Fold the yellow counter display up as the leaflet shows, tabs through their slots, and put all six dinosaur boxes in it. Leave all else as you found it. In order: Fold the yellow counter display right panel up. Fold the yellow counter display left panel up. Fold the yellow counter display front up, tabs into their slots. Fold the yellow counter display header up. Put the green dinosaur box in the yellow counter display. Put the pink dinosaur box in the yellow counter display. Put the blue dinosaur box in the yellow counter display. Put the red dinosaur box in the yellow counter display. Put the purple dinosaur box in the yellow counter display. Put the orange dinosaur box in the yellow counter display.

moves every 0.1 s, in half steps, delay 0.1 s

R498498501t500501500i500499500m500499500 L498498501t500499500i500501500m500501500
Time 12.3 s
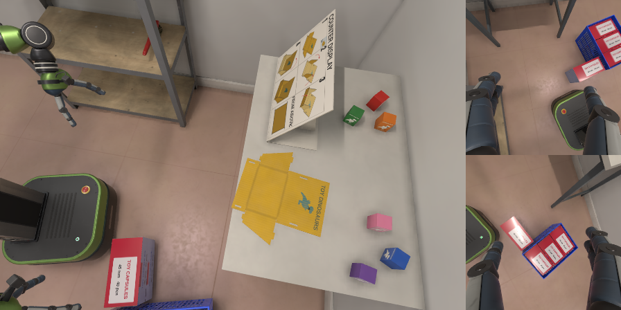C567 R397675228537591517585474454126t500425646i512574647m488574647e311605241 L377684373544587478457499410126t500575645i512426647m488426647e287607363

R497496509500500492500t500509500i500491500m500491500 L494494493505510494500t500491500i500509500m500509500
R492490523500500479500t500512500i500488500m500488500 L488486481514526485500t500488500i500512500m500512500
R480494552496486459500t500511500i500489500m500489500 L473486445524544476500t500489500i500511500m500511500
R467502583488466439500t500510499i500490499m500490499 L454494403534556469500t500489500i500511500m500511500
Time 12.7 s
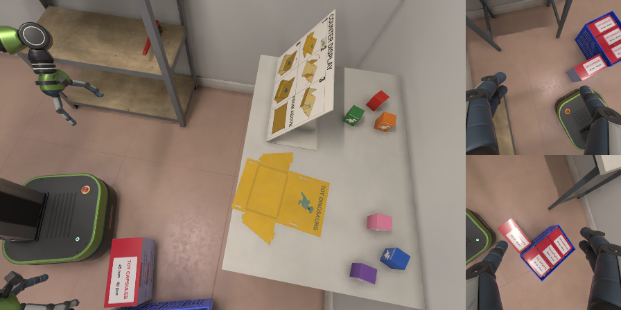C567 R396674231546587517583465456109t500436646i512562647m488562647e305606243 L375682369547586478446508416109t500564646i512437647m488437647e283608361

R453514600478446427500t500511500i500489500m500489500 L437504368542564464500t500489500i500511500m500511500
R444518598469434424500t500511500i500489500m500489500 L428510352547570463500t500489500i500511500m500511500
R439520589460428431500t500512500i500488500m500488500 L428514352547570463500t500489500i500511500m500511500
R434522580455428440500t500511500i500489500m500489500 L434516357547566463500t500489500i500511500m500511500
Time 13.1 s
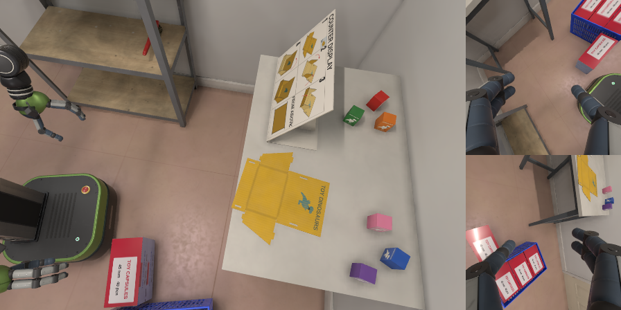C567 R388676248571565526569428492083t500449646i512549647m488549647e280607252 L364684346556581481424541449084t500551646i512450647m488450647e265606358

R430524573452428452500t500511500i500489500m500489500 L438520364546562465500t500489500i500511500m500511500
R423524565452426464500t500511500i500488500m500488500 L442520369547556467500t500489500i500512500m500512500
R415526559451424477500t500512500i500488500m500488500 L443524375545554470500t500489500i500512500m500512500
R400528551453418495500t500504500i500497500m500497500 L453526401542548473500t500497500i500502500m500502500
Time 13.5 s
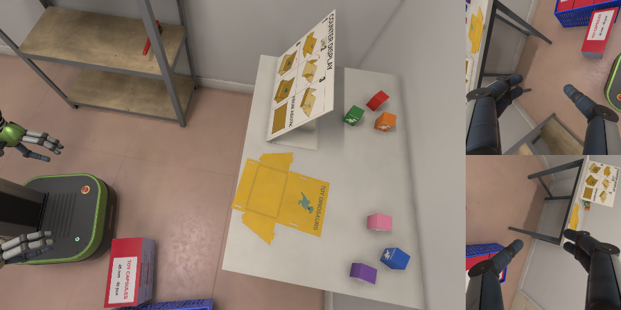C567 R378680259572557539546418535060t500461646i512538647m488538647e266605252 L356687325564575482423562486061t500540646i512462647m488462647e258605366

R386530543457410511500t500515497i500489498m500489498 L470528434536542474500t500485497i500511498m500511498
R372534526468410526500t500503499i500498499m500498499 L485520465524528482500t500498499i500501499m500501499
R369536510480416537500t500515497i500488498m500488498 Lt500485497i500512498m500512498
R394534501491440540500t500497501i500501501m500501501 Lt500502501i500500501m500500501
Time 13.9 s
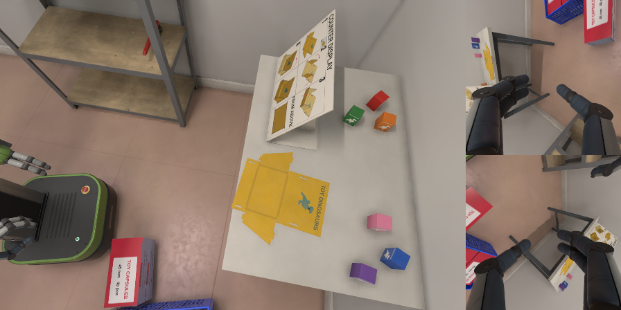C567 R354687266537574556520435573040t500472644i512529646m488529646e257602250 L351691314570569481433572517043t500529644i512470646m488470646e264605373

R430530496498466536500
R466520498501486525500
hold
hold
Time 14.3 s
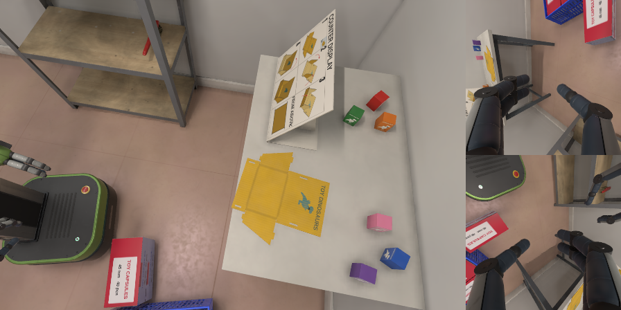C567 R345691266516579560519438576044t500469645i512530647m488530647e259603251 L351691314570569481433572518044t500531645i512470647m488470647e264605373

hold
L498500501
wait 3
L498500501
hold
hold
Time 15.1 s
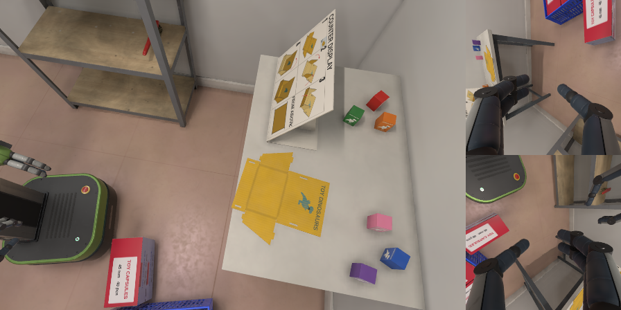C567 R345691266515579560519438576044t500469645i512530647m488530647e260603251 L351691314570569481433572517044t500531645i512470647m488470647e264605373

L498500501 B502502500
B507510500
B514522500
B521533500
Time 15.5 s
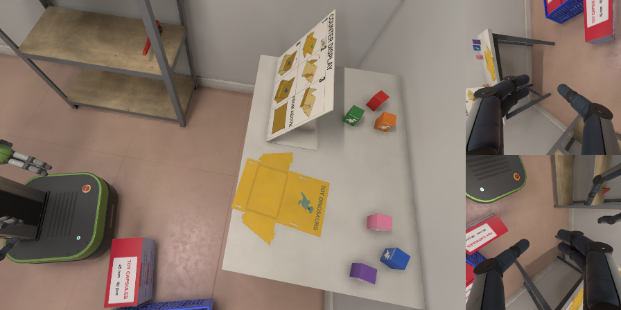C567 R347691269516578560519438576044t500469645i512530647m488530647e263603256 L352691317570569482433572518044t500531645i512470647m488470647e267605378

B527542500
L505502511501500502500 B531548500
B533550499
B532549499
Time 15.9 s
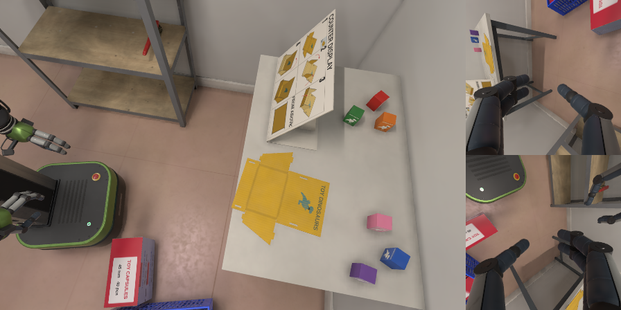C567 R357691289515579560519438576044t500469645i512530647m488530647e271603270 L363691337569570481433572518044t500531645i512470647m488470647e274605393

B530545500
B525538500
B519529500
B511518500
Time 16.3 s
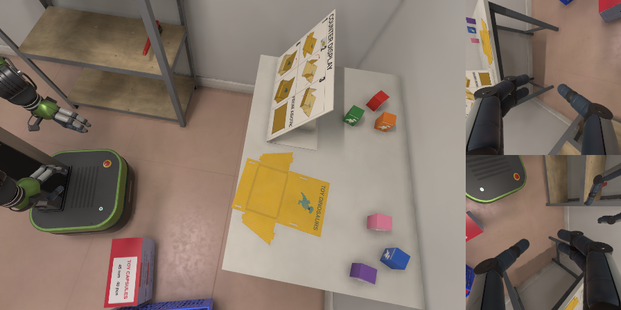C567 R368691308515579559519439577045t500469645i512530647m488530647e282603291 L374691357569570481432572518044t500531645i512470647m488470647e286605413

B505506500
B504500499
B508500497
B514501495
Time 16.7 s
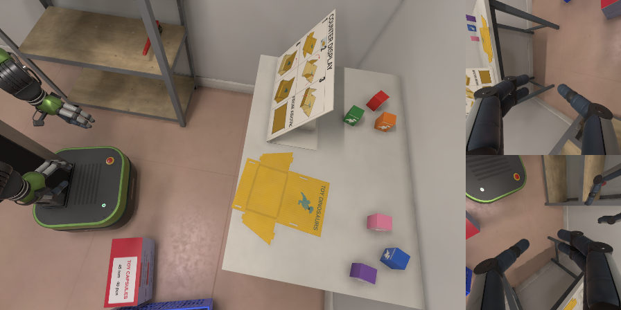C567 R370691310516579560519438576045t500469645i512530647m488530647e285603296 L376691359569570481433572518044t500531645i512470647m488470647e290605418

B520501493
L506504507498500501500 B525502491
L506502505 B530503490
B535503489
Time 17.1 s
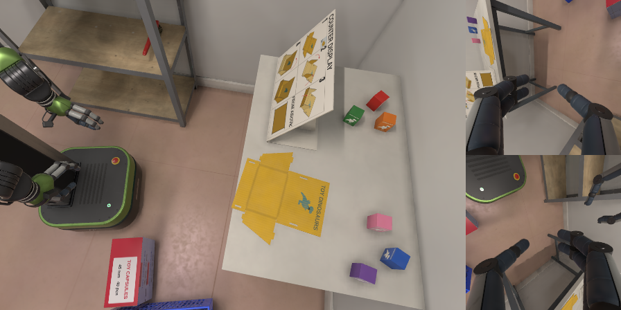C567 R378691310517579559521438576045t500469645i512530647m488530647e292603297 L385691358569570480433572520044t500531645i512470647m488470647e299605419

B540503487
B544503485
B548503483
B552503482
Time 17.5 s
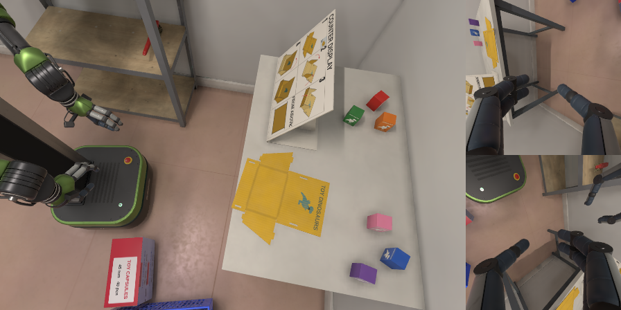C567 R394691309520579559524438575045t500469645i512530647m488530647e307603300 L403691357568569477434572522044t500531645i512470647m488470647e318605422

B555503481
B558504481
B561504480
B563504479
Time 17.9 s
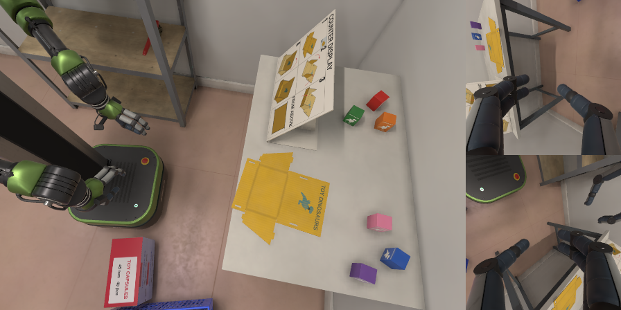C567 R419691305523579557529438573045t500469645i512530647m488530647e334603302 L431691353566569472436572527044t500531645i512470647m488470647e354605423

B565504478
B566504477
B567504477
B568504477
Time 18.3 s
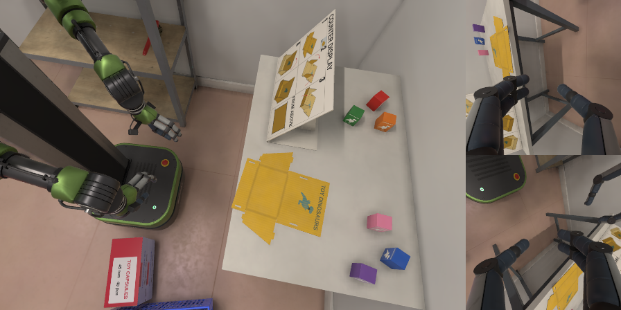C567 R442691301527579556534438571045t500469645i512530647m488530647e353603303 L456691348565570468437572530044t500531645i512470647m488470647e379605422

B568504477
B567504477
B566504478
B565504478
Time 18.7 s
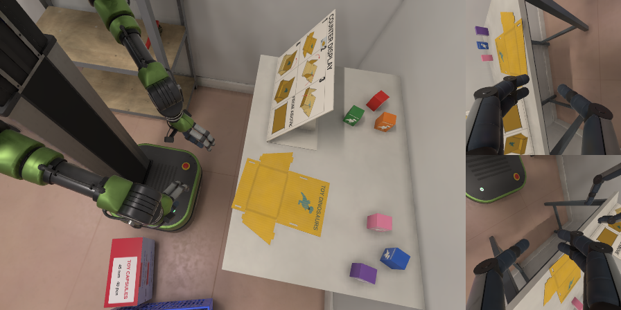C567 R467691294530579554538438569045t500469645i512530647m488530647e379603302 L485691340562570464440572535044t500531645i512470647m488470647e413605420

B563504478
B561504479
B558504481
B555503482
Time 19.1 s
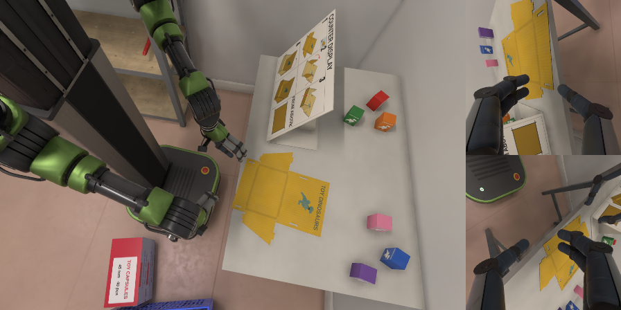C567 R491691286534579552543438566045t500469645i512530647m488530647e403603300 L512691330560570460442572538044t500531645i512470647m488470647e445605415

B552503482
B549503483
B544503485
B539503487
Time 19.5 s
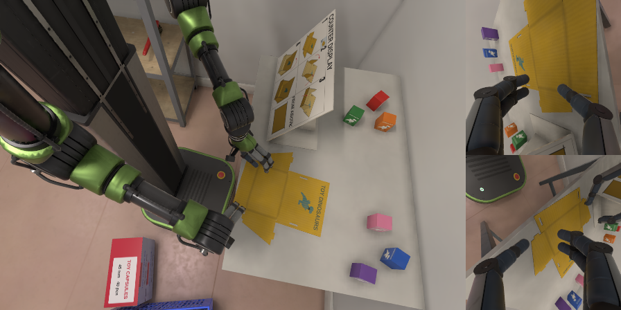C567 R509691279536579550546438564045t500469645i512530647m488530647e423603297 L532691322557570457444572541045t500531645i512470647m488470647e471605409

B535503488
B530502490
B525502492
B520501493
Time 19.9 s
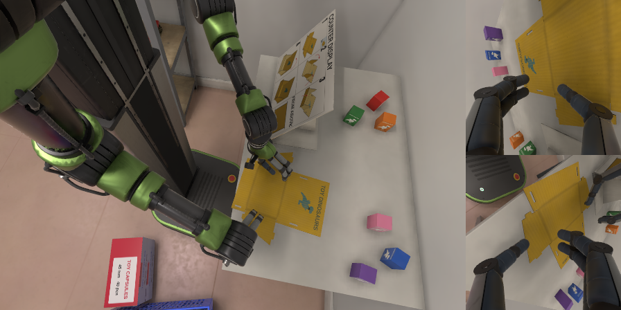C567 R521691273538579549548438562045t500469645i512530647m488530647e436603294 L546691315556570455445572543045t500531645i512470647m488470647e489605405

B515501495
B509501497
hold
hold
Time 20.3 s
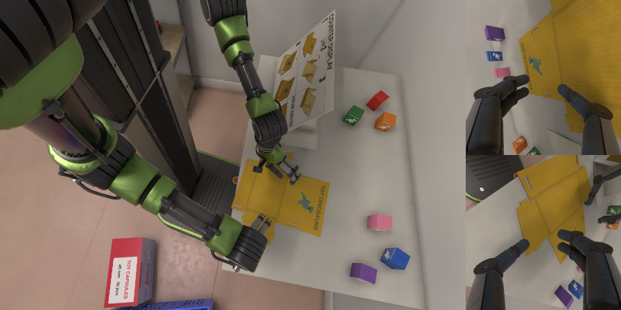C567 R526691271539579548549438561045t500469645i512530647m488530647e442603293 L551691313555570454446572544045t500531645i512470647m488470647e497605403

hold
R502502499 L502496499
R507508496 L507498496
R509522495500502500500 L511518495
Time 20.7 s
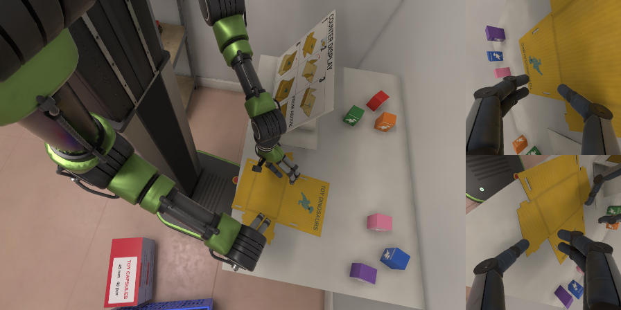C567 R525691271539579548549438562045t500469645i512530647m488530647e442603293 L551691313556569454446572544045t500531645i512470647m488470647e496605403

R508534498 L511540495500502500500
R504528499 L508552498
R500516500 L500550500
R498504501 L495540504
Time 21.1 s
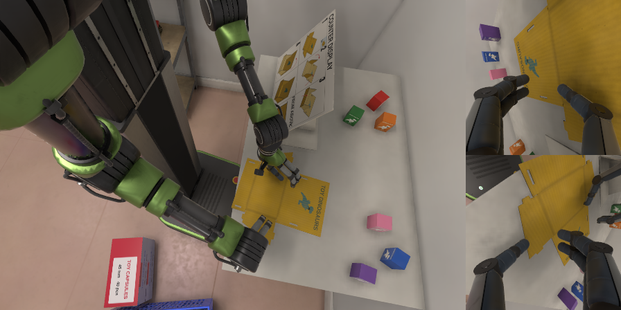C567 R527696270539579548550438561045t500469645i512530647m488530647e445604292 L553697312555570454447572544045t500531645i512470647m488470647e497606399

L492530507
L493520506
Lt500506501
Lt500510502
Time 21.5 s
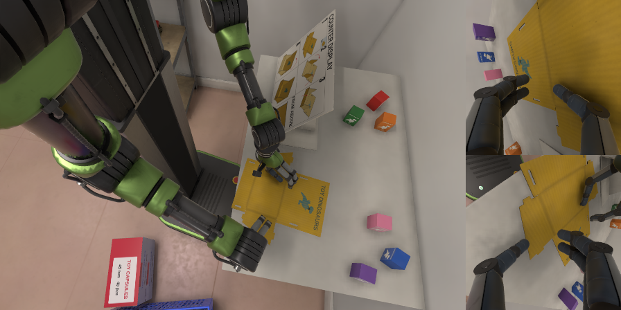C567 R527696271539579548550438561045t500469645i512530647m488530647e445604291 L552701313555569454447572544036t500523643i512470647m488470647e498606398

Lt500513503
Lt500515503
Lt500517504
R499508502 Lt500518504
R497524505 Lt500520504
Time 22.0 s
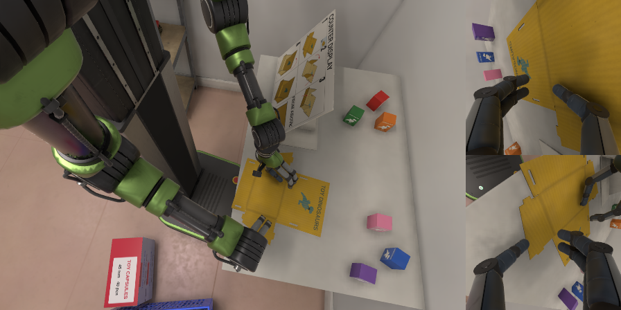C567 R527696271539579548550438561045t500469645i512530647m488530647e445604291 L552701313555570454447572545037t500524644i512470647m488470647e498606398

R497532505 Lt500521503
R501526502 L499510502t500522503
R503516503 Lt500523503
R506508507 Lt500524502
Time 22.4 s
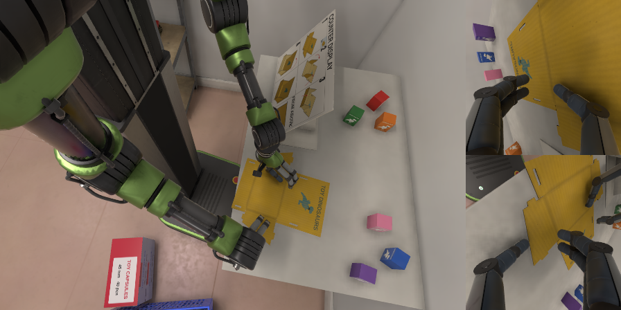C567 R526701271539579548550438561044t500469645i512530647m488530647e446605291 L552701313555569454447572545038t500525644i512470647m488470647e498606398

R510502512 Lt500526502
R513500517t500498501 Lt500527502
R513500515 Lt500527502
R509500510t500497501 Lt500528501
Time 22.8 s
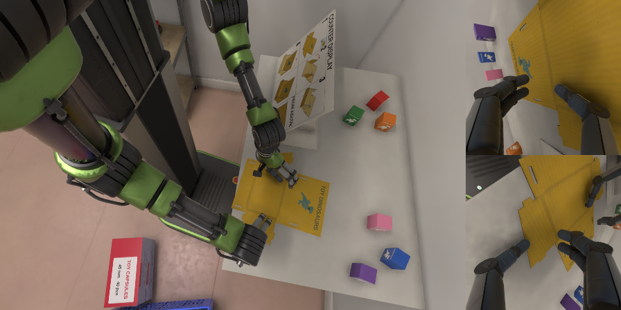C567 R528701273539579547550439561045t500468645i512530647m488530647e446605289 L552701312555569454447572545040t500526645i512470647m488470647e498606398

R506498507 Lt500529501
R506492507 Lt500530501
R504482507 Lt500530501
R505470509t500502500 Lt500531501
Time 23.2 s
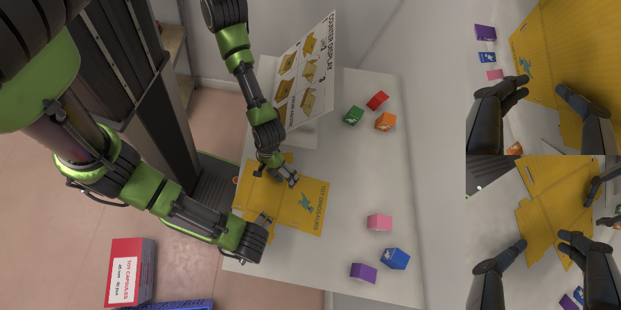C567 R528700274539579547550439561049t500465646i512530647m488530647e446605289 L552700312555569454447572545041t500528645i512470647m488470647e498606398

R505462511t500505500 Lt500532501
R507456517t500506499 Lt500532500
R509458524t500508499 Lt500533500
R511462530t500509499 Lt500533500
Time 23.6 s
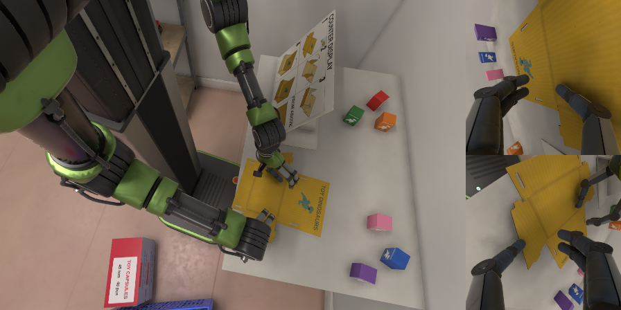C567 R529692276539579547550439562051t500463646i512530647m488530647e442604289 L552700312556569454447572545042t500529645i512470647m488470647e498606398

R511472528t500510499 Lt500534500
R509486522t500511499
Rt500510499 Lt500535500
Rt500508499
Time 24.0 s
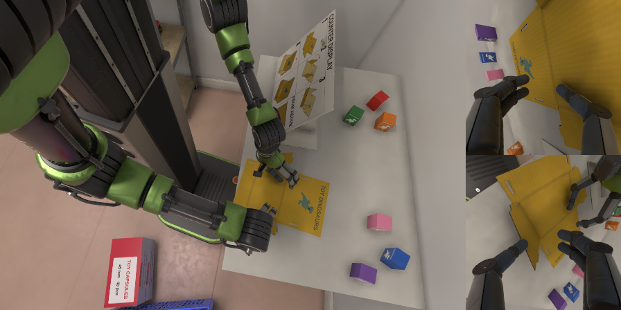C567 R530688279538580546550440562045t500468645i512530647m488530647e440603288 L552700312556569454448572545042t500529645i512470647m488470647e498606398

R508504506 Lt500535499
Lt500535499
Rt500501501
Rt500499502
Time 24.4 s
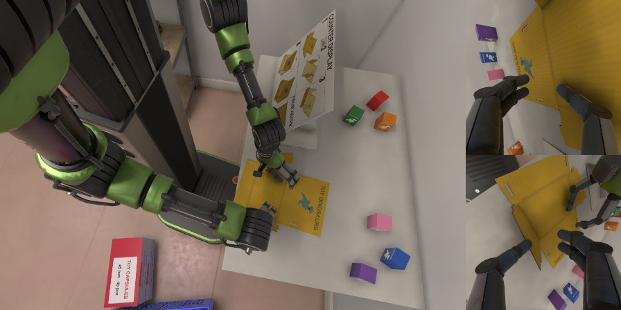C567 R529688279538580547550440562040t500474644i512530647m488530647e440603288 L552700312556569453448573544043t500530645i512470647m488470647e498606398

R506506500t500498502
R493510485t500497502
R483518470t500497502
R478536463t500498501
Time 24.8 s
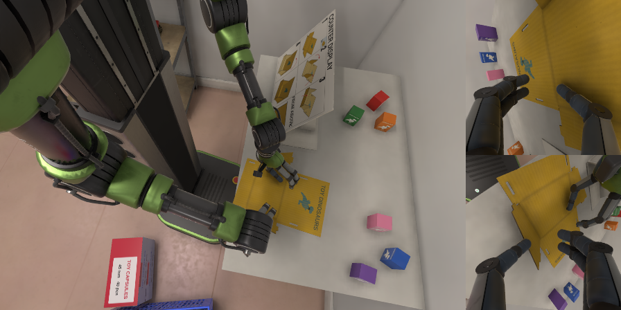C567 R529689278539579547550439561042t500471646i512530647m488530647e440603288 L552700312556569453448573544043t500530645i512470647m488470647e498606398

R483550463t500498500
R489556472
R495550483t500499499
R504532501
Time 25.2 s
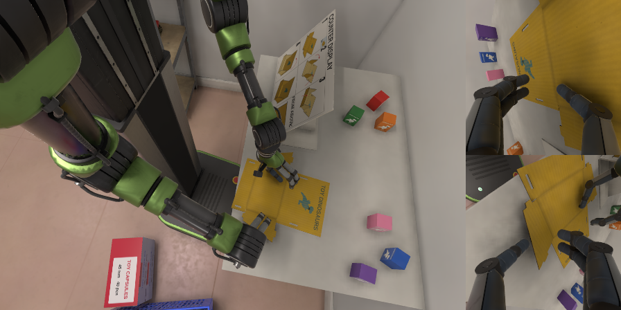C567 R526698272539578548549438561045t500469646i512530647m488530647e445604291 L552700312556569453447573544043t500530645i512470647m488470647e498606398

R512516519
R517504530
R519496534
R516474533
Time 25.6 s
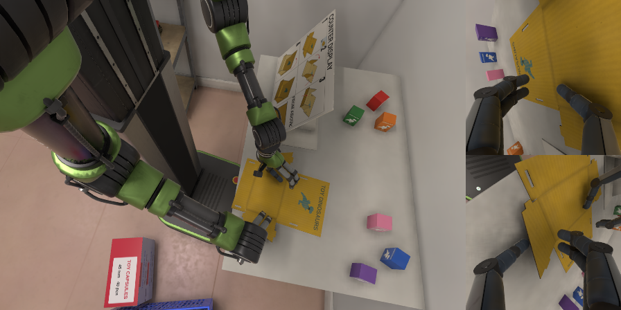C567 R528700275539579548550438561045t500469645i512530647m488530647e445604289 L552700312556569453447572544043t500530645i512470647m488470647e498606398

R515454535
R516446547
R518450561
R522468573
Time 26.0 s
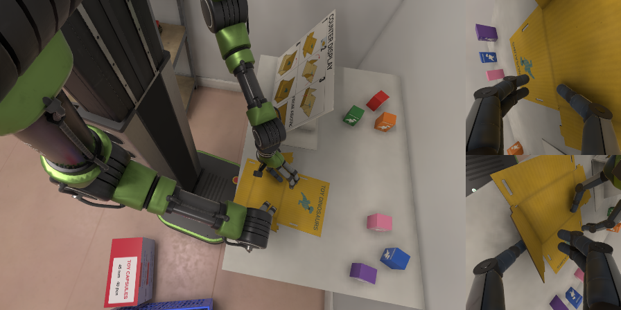C567 R531693282539579547550439561046t500468645i512530647m488530647e442604287 L552700312556569453447572544043t500530645i512470647m488470647e498606398

R525486576
R524510574
R522526565
R518536551
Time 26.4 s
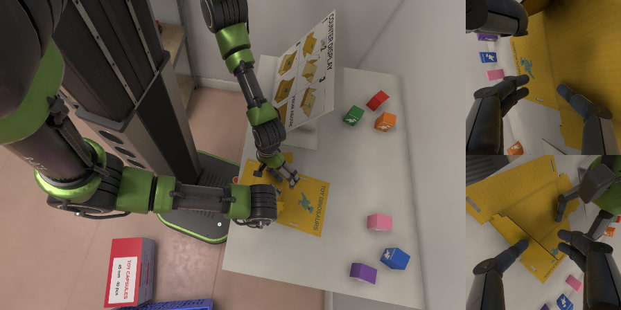C567 R535691295539579547550439561046t500468645i512530647m488530647e442604280 L552700312556569453447573544043t500530645i512470647m488470647e498606398

R511536536t500501500
R506530521
R503524511
hold
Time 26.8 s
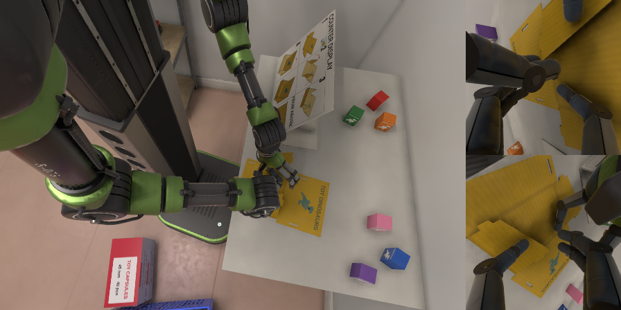C567 R537697301539579548550438561045t500469645i512530647m488530647e447605277 L552700312556569453447572544043t500530645i512470647m488470647e498606398

hold
R500502500
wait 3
Rt500500501
hold
Rt500499501
Rt500499500
hold
R499498498t500498500
R497484490
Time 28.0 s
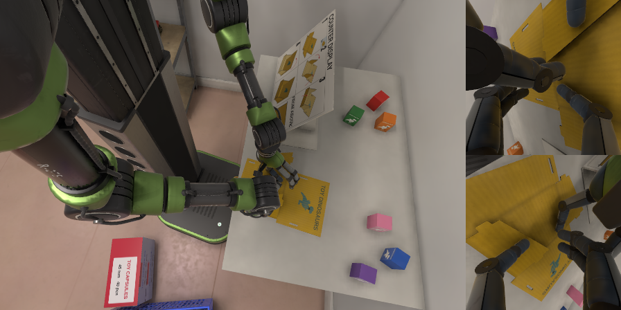C567 R537698301539579548550438561044t500469646i512530647m488530647e447605277 L552700312556569453447572544043t500530645i512470647m488470647e498606398

R494468481
R488456462
R484456446
R478468434
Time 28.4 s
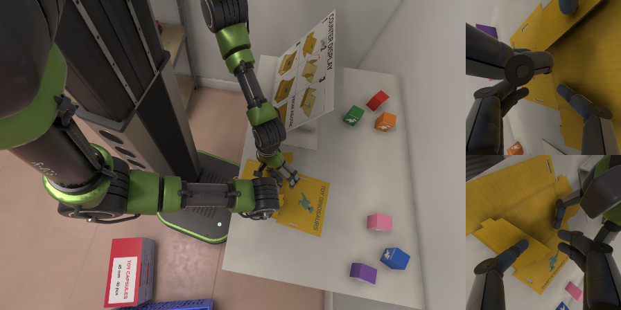C567 R536694299539579548550438561045t500468646i512530647m488530647e444605278 L552700312556569453447572544043t500530645i512470647m488470647e498606398

R477482430t500500499
R482494449t500501500
R492498473
hold
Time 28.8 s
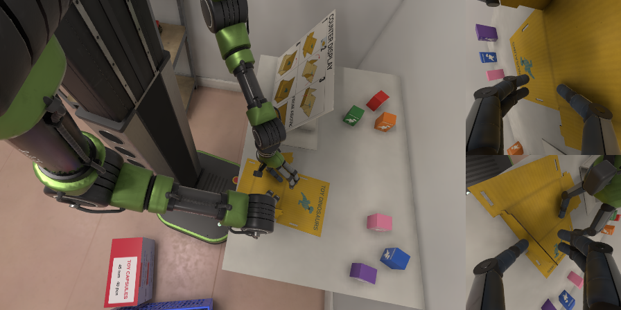C567 R532689288539578548550438561045t500468645i512530647m488530647e440604284 L552700312556569453447573544043t500530645i512470647m488470647e498606398

R499500498
hold
hold
hold
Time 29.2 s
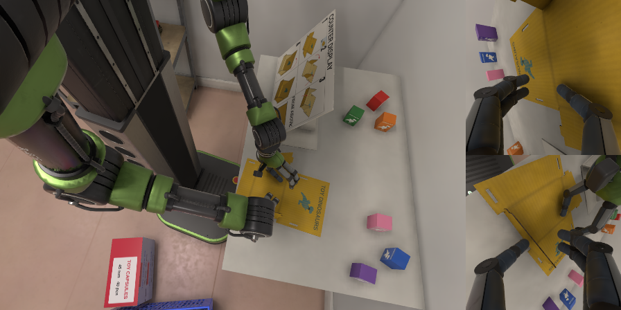C567 R532689287539579548550438561045t500469646i512530647m488530647e440603284 L552700312556569453447572544043t500530645i512470647m488470647e498606398

hold
R502500499
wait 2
R500484494499514502500 L495514506t500515502i500501500m500501500
R502468487497534505500 L499506502
R507450462495562506500 L499494502
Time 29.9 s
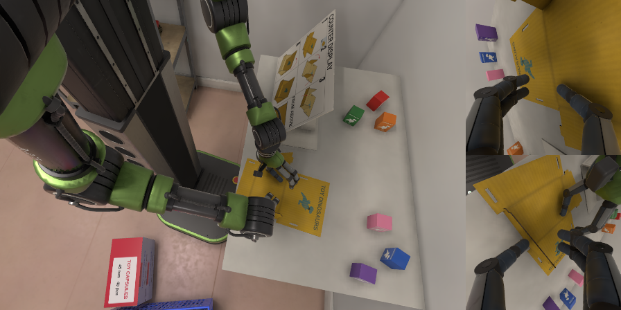C567 R532689286540579547551439560045t500469646i512530647m488530647e440603284 L552700312555569453447572544043t500530645i512470647m488470647e498606398

R512440442495584506500 L499480504500502500500i500501500m500501500
R513440446496596501500 L494468516500514500500
R507448475499596498500 L486464538501530502500t500509500
R499470538501574496500 L468466581500548500500t500499500
